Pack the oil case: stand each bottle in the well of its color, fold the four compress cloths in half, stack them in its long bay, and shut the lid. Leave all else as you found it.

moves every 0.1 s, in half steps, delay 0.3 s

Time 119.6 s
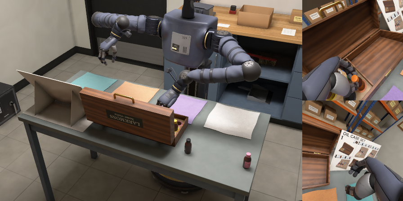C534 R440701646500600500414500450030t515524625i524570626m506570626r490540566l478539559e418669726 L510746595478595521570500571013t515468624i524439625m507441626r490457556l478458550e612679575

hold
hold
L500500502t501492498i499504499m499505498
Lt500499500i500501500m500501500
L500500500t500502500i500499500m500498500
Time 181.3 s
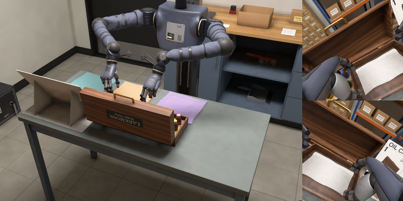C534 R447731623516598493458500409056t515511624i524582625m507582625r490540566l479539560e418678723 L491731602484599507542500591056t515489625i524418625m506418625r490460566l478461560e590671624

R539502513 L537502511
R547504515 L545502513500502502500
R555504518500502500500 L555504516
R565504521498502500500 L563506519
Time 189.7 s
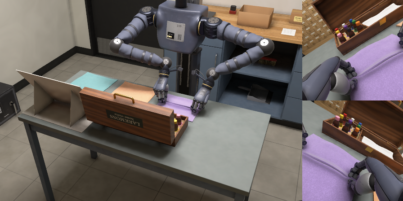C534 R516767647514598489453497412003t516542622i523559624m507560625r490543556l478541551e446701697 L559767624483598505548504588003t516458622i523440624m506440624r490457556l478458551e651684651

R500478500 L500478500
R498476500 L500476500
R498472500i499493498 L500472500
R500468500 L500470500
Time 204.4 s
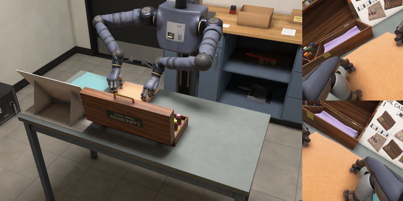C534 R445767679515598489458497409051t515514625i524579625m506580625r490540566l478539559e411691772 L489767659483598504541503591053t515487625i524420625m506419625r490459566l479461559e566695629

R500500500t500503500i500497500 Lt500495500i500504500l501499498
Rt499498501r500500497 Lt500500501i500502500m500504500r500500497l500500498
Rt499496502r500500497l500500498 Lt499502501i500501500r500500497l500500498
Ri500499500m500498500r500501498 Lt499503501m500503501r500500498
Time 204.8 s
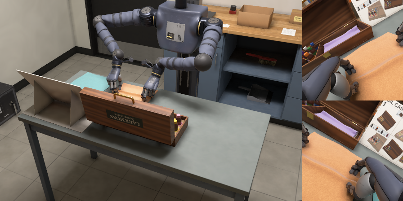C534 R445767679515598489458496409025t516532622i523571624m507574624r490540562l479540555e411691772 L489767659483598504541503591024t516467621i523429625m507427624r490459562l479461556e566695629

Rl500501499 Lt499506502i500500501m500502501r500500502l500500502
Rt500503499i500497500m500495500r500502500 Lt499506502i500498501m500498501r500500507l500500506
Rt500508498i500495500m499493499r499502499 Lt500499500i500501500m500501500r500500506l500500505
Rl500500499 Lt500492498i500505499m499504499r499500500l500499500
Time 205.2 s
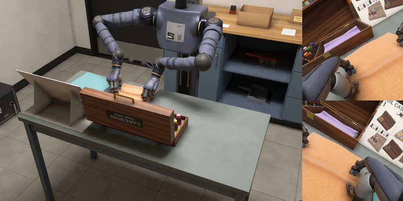C534 R445767679515598489458496409027t516529623i523570624m507572624r490540559l479540553e411691772 L489767658483598504541504591024t516468622i523430625m507428624r491459559l479460554e566695629

Rt500505499i500497500r499501498 Lt500493498i500505499
Rt501507498i500495499m500493499l500500499 Lt501489497i500506499m499507498
Rt500505499m500494499l500501499 Lt501488497i499506499m500509498r500500497l501500498
Rt501508498i500495499m500493499 Lt501489497i499506499l501499498
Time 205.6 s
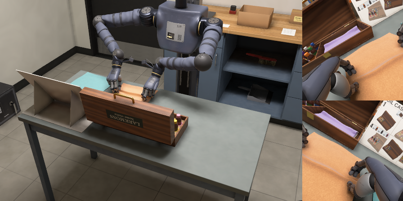C534 R445767679515598489458496409016t516536622i523565624m506568624r490542558l478541553e411691772 L489767659483598504541504591022t516467623i523432625m506428625r490460564l479460558e566695629

Rt500508498i499495499m500493498r500501499 Lt501492498i499505499m500507499r500500497l500499498
Rt501509497i499494499m500493498 Lt500494498i500505499m500507499r500499497l500500498
Rm500493498 Lt500494498i500506498l500500498
Rt501509496i500493498 Lt500493498m500507498r500499498l500499498
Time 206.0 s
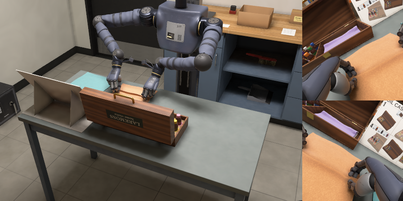C534 R445767679515598489458496409008t516540621i523562624m506564624r489543557l478542552e411691772 L489767659483598504541504591006t517457620i523437624m506433624r490460560l479459555e566695629

Rm499494498 Li499506499m499507498r500499498l500499498
Rt501510496 Lt500492497l500499498
Li499506499m499507498r500499499
Rt501510497 Lt500491497i499507498m500508498r500499499
Ri499494499m500494499
Rt501511496m500494498 Lm500508497
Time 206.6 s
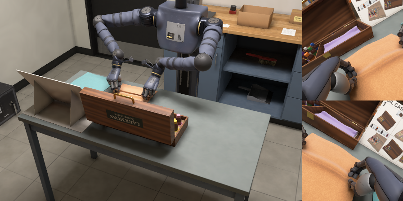C534 R445767679515598489458496409004t516541621i524560624m506560623r490543556l478542551e411691772 L489767659483598504541504591003t517456621i523439624m506436624r490458556l478458551e566695629

Rm500493498 Lt500490496i499507498m500508497
Rt501512495i499494498 Li499508498m500509497
hold
Rt501513495
hold
Rm500493497 Lt500489496
hold
R498500500 L502502502i499508497
R498498500e498492496 L500500502m499509496
R500494500 L500496500i499509497
R500490500 L500492500
R500486500 L500486500t501489495
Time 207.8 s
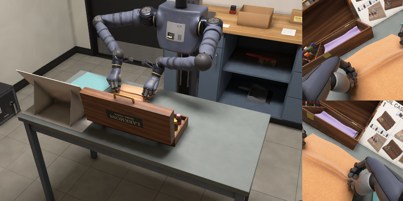C534 R445767679515598489458496409003t516540622i524557624m507559624r490543556l478542551e411691773 L489766659483598504541504591001t517455622i523440625m507437625r490457556l478458551e566695629

R500480500i499494498 L500482500m500506498
R500478500 L500478500t501488495e500482496
R500476500 L500476498e500478496
R500472500 L500474500
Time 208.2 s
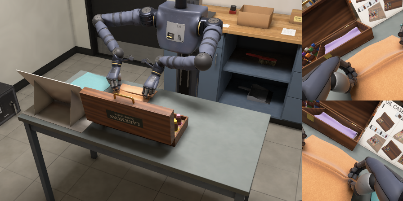C534 R445764679515598489458497409003t516540622i524558624m507558624r490543556l478542551e410690773 L489764659483598504541503591000t516455622i523442624m506441623r490457556l478458551e566694629

R500470500 L500470500m499506498
R500468500 L502466500
R500464500 L502464500
R500460500 L500462500i499508498
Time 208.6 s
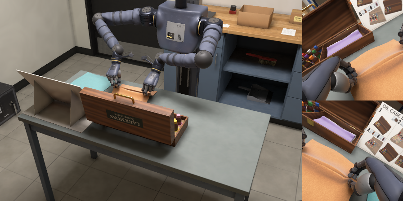C534 R445759679515598489458496409003t516540622i524558624m507558624r490543556l478542551e410687774 L489759659483598504541503591000t516455622i523442625m506441624r490457556l478458551e566691628

R500458500 L500458498e502470496
R500458500 L500456500t501487495e502468496
R500458500 L500456500i499507497m500505498e502472498
R500456498 L500458500e504472496
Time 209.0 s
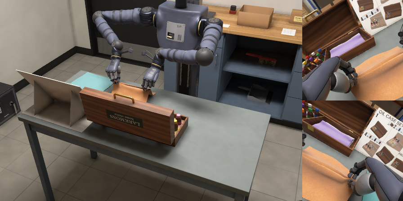C534 R445751679515598489458496409003t516541622i524558624m507558624r490543556l478542551e410685776 L489751659483598504541503591000t516455622i523442625m505442624r490457556l478458551e567687628

R502458496 L502458496t499508504i500501501m501498503r500502510l501503509
R507458492 L507458490t499506504i500502501m501500503
R509460485 L509460483t499505503i500503501m501501502
R514468477 L514468477i500505500m500505500
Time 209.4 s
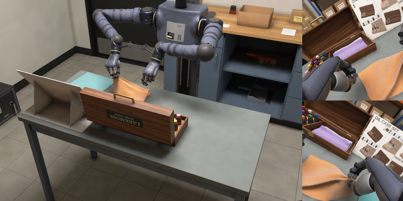C534 R445742679515598489458496409003t516541622i524558624m507558624r490543556l478542551e411682777 L489742659483598504541503591000t516451621i524444624m505445623r490457556l478458551e567680627

R516476471 L516476473500502500500t500498499i500502499m500502499
R511488481 L509488481t501489496i499505497m499505497r500500499l500500498
Lt502482493i498508497m499508496r500500497
Lt502487495i498506498m500506497l501500497
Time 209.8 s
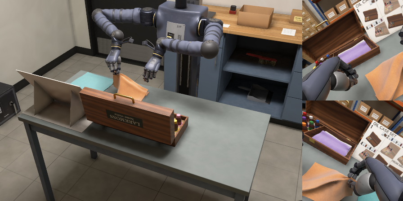C534 R447734675515598489458496409003t516541622i524558624m507558624r490543556l478542551e410681774 L491734655483598504542503591000t515457625i524447626m506446626r490459566l479461560e572675626

Lt501497499i499502500m500501500r500500497l501499497
Lt500498500r500500497
Li500501499r500500497l500500498
Lr500499498l500499498
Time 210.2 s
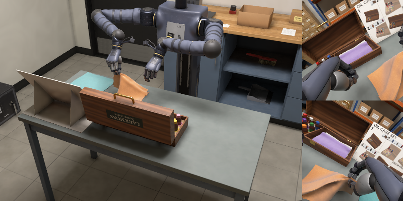C534 R448733673515598489458496409003t516541622i524558624m507558624r490543556l478542551e409680771 L492733653483598504542503591000t515454624i524448625m506448625r490459563l479461557e575674625

Ll500500499
hold
hold
Lr500500501
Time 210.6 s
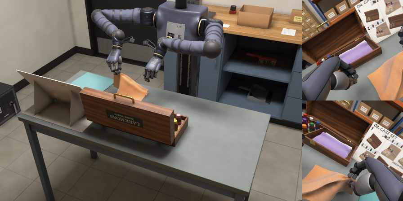C534 R448733673515598489458496409003t516541622i524558624m507558624r490543556l478542551e409680771 L492733653483598504542503591000t515455624i524447625m506447625r490459560l479460554e575674625

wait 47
R498502500 L500500500l500500501
R496504502 L498502500500502500500t500504500i500496501m501496500r500500501
R494508504 L496506500500504498500t500518501i501487501m501485501r500501503l500500502
R490512503 L494508500498506498500t501523501i501477501m500481501r500502504
R486518503 L492510501498508498500t500526500i499483500m500480500l500500502
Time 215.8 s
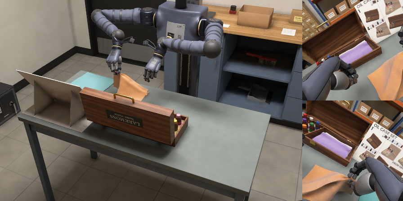C534 R448733673515598489458496409003t516541622i524558624m507558624r490543556l478542551e409680771 L492733653483598504542503591000t515455624i524447625m506447625r490459561l479460554e575674625

R484522505 L490514501498510498500t500517499i499486499m500486499r500500502l500500502
R481528507 L488516501498510498500
R481532507 L486518501498512496500m500497500r500499501l500500502
R479534507500502500500 L484520501498516496500
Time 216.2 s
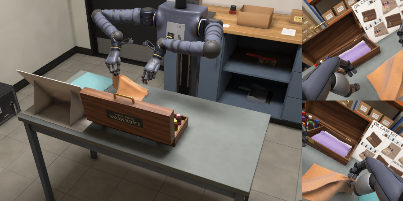C534 R446736674515598489458497409003t516541622i524558624m507558624r490543556l478542551e410681773 L491735653484599504546504589033t515476625i525427626m506428626r491461564l478460557e574675625

R479534507 L482524501498516496500
R481536507 L482524501498516496500l501501501
R484536505 L482524501496516496500
R484538505 L484522501496514496500
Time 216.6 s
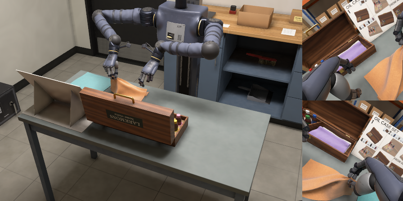C534 R441742675515598489458497409003t516541622i524558624m507558624r490543556l478542551e410683775 L488739653488599504554503584049t515485624i524421625m507420625r491460566l478460559e573677626

R484536505 L484520501498514498500
R486534503 L486518501498512498500e492498499
R490532503 L488516501498510498500
R492528501 L490512501498510498500
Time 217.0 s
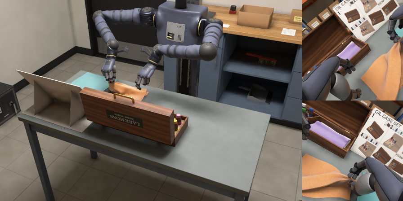C534 R438750676515598489458497409003t516541622i524558624m507558624r490543556l478542551e411685777 L484744653492600503564503577050t515486624i524421625m507421625r491460566l479461560e570679626

R494524502500500502500 L492512501500508498500
R494518502 L494510500500506498500
R496514502 L496506500500504498500
R498510500 L496504500498504500500
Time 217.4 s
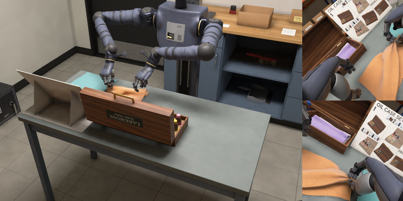C534 R435757677515598489458497409003t516541622i524558624m507558624r490543556l478542551e411686777 L481747653494600503570502571050t515486624i524421625m507421625r491460566l479461560e568679627

R498506500
hold
L500500500
hold
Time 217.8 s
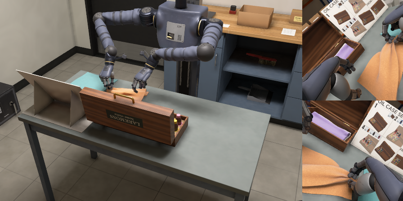C534 R434761677514598489458496409003t516541622i524558624m507558624r490543556l478542551e411688776 L480749653495600502573502568050t515486624i524421625m507421625r491460566l479461560e567680627

hold
L500502500
L500506502500498500500
L498512502500494500500
L498516502500492500500
L498522502500488500500
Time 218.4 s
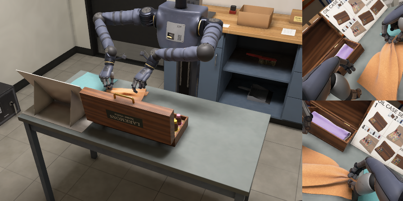C534 R434761677514598489458496409002t516541622i524557624m507558624r490543556l478542551e411688776 L480749653495600502573502568050t515486624i524421625m507421625r491460566l479461560e567680627

L498528504500486498500
L496532504500486500500
L496532506500486500500
L498530504500488500500e481516509
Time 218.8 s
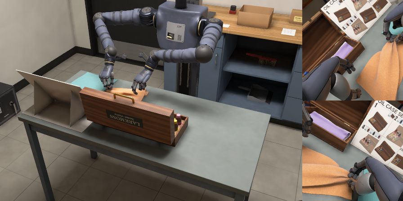C534 R434761677514598489458496409002t516541622i524557624m507558624r490543556l478542551e411688776 L479753654495600502569502572050t515486624i524421625m507421625r491460566l479461560e565683628

L498526504500490500500
L498524502500492500500
L500522502
L500518500500498500500
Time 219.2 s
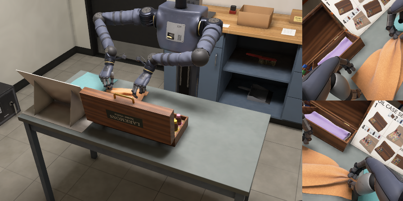C534 R434761677514598489458496409002t516541622i524557624m507558624r490543556l478542551e411688776 L479760655495600502561502579050t515486624i524421625m507421625r491460566l479461560e561688630

L500516500
L500512500
L500510500
L500508500
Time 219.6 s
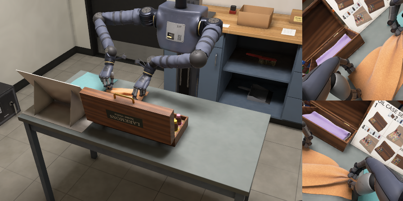C534 R434761677514598489458496409002t516541622i524557624m507558624r490543556l478542551e411688776 L478764655495600502558502581050t515486624i524421625m507421625r491460566l479461560e559691631

hold
hold
L500502500
hold
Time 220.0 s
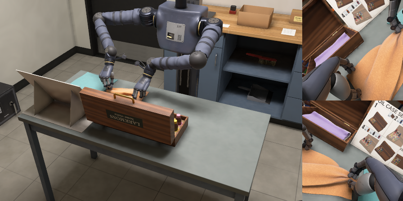C534 R434761677514598489458496409002t516541622i524557624m507558624r490543556l478542551e411688776 L478767655495600502558502581050t515486624i524421625m507421625r491460566l479461560e559693631

Lt500492499i500503500m500504499l500500499
Lt501485498i499507499m500507498r499500497l500500497
Lt501480497i499510499m500510498
Lt501483497i499509499m499509498r500500497l501500497
Li500507499m500507499r500500497l501499497
Lt500496500i500505500m500505500
Lt500502501i500502500m500502501r500500497l500500498
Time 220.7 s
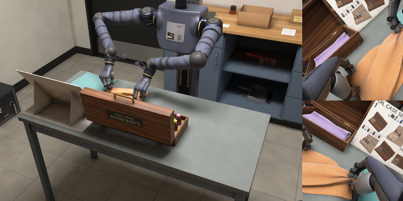C534 R434761677514598489458496409002t516541622i524557624m507558624r490543556l478542551e411688776 L478767655495600502558502581032t516474623i523427624m506426624r490460564l479461558e559693631

Lt500502501i500502500m500502501r500500497l500500498
L502502500t499503501i500501500l500500498
Lt499500500i500502500m500502500r500499498l500499498
Lt500496499i500504500m500504499
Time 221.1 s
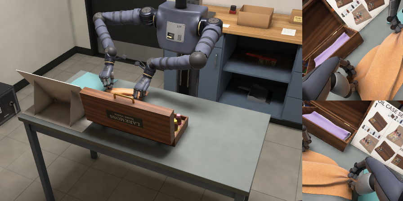C534 R434761677514598489458496409002t516541622i524557624m507558624r490543556l478542551e411688776 L478767655495600502558502581016t516465622i523433624m506433624r490460561l479460555e559693631

Lt500493499i500505500m500506499l500499499
Lt501489497i500507499m500508498r499499499l500499499
Lt501489497i499506498m499508498
Lt501491497i499506498m499507498r500499499
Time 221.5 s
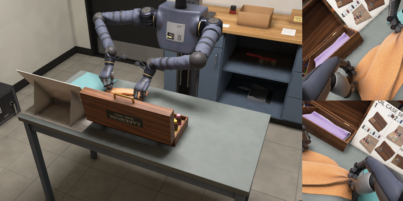C534 R434761677514598489458496409002t516541622i524557624m507558624r490543556l478542551e411688776 L478767655495600501558502581015t516465622i523436624m506434624r490459558l479459552e559693631

L500500500t500493498i499505499r500499499
Li500506499m500504499
Lt500493497r500499499
Lt501492497i499507498m500504499
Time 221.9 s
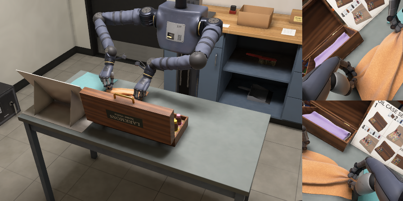C534 R434761677514598489458496409002t516541622i524557624m507558624r490543556l478542551e411688776 L479767655495600502558502581001t517457620i523440624m506442622r490458557l478459551e559693631

Lt501491497i499507498m500504499
hold
Li499508498m500505499
Lt501490496
Lm500505498
Lt501489496i499508497m500505498
hold
Li499509497
Lt501488496m500506498
hold
L500500500
L500498500t501487495i498509497
L500494498m499507497
L498492498
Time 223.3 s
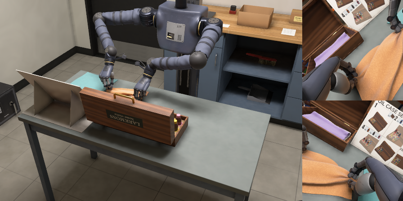C534 R434761677514598489458496409002t516541622i524557624m507558624r490543556l478542551e411688776 L478767655495600502558502582000t516457622i524442625m507445624r490457556l478459551e559693631

L498488498i498510497
L498484500
L500480500
L498478500m499507497
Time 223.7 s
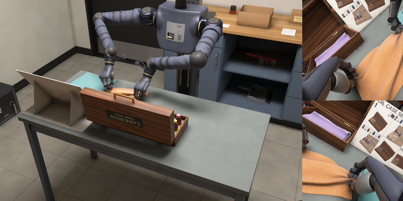C534 R434761677514598489458496409002t516541622i524557624m507558624r490543556l478542551e411688776 L478766655495600502558502582000t516457622i524442625m506445624r490457556l478459551e559693631

L496474498t501486494e500478496
L496472496e498478498
L496472494e500482498
L497470492e504482496
